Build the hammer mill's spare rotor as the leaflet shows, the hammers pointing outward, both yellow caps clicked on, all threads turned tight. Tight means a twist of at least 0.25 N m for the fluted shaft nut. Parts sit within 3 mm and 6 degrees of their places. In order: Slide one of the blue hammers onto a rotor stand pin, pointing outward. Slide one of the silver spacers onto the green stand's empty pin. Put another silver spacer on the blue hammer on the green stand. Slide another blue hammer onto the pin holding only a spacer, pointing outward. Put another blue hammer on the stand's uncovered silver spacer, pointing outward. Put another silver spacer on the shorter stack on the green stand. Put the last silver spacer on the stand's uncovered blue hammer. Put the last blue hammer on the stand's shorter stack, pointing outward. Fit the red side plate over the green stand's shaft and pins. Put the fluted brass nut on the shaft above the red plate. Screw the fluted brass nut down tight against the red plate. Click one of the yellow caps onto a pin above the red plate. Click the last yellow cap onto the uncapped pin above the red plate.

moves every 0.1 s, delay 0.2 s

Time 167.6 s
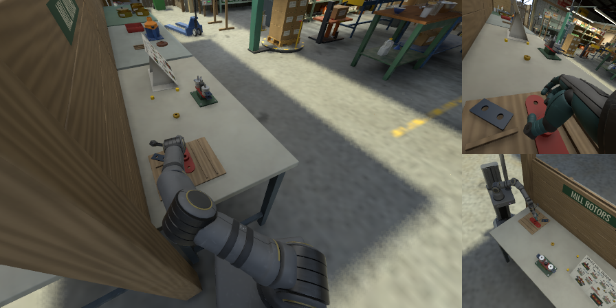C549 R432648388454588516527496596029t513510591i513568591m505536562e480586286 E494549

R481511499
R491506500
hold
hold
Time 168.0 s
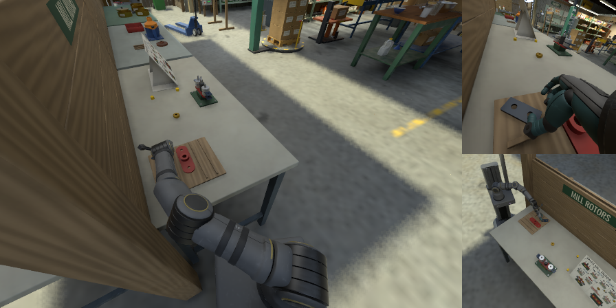C549 R420653387450585514526500596029t513510591i513568591m505536562e478596289 E494549

hold
R499503501
R497506501
R493512502
R490515502500499500500
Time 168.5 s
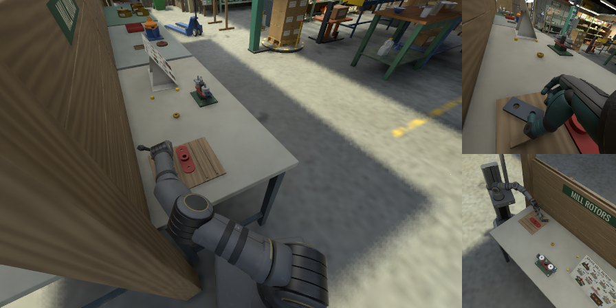C549 R419654387449585514526500597029t513510591i513568591m505536562e478598289 E494549

R488519502
R488518503
R490516503
R492514503
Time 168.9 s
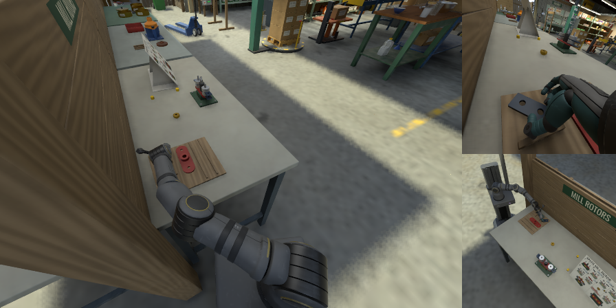C549 R415660388450585513525500597029t513510591i513568591m505536562e478603292 E494549

R495510501
R497507501
hold
hold
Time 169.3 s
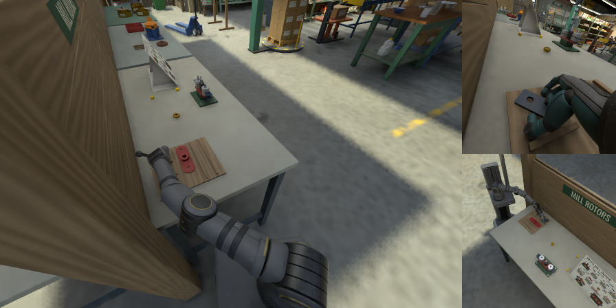C549 R412664389450585513525500597029t513511591i513569591m505536562e479610296 E494549

hold
Rt500502500i500497500
R500502500t500505500i500495501
R500501500
R500500500t500505500i501495501
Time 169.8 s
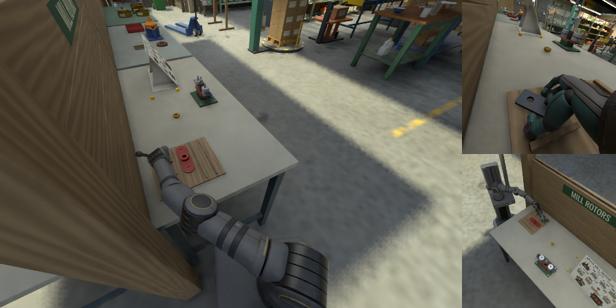C549 R412664389449585513525500597028t514511590i513568591m505536562e479610297 E494549

Ri501495500
Ri501495500
Ri499500500
Rt499498500i499499500
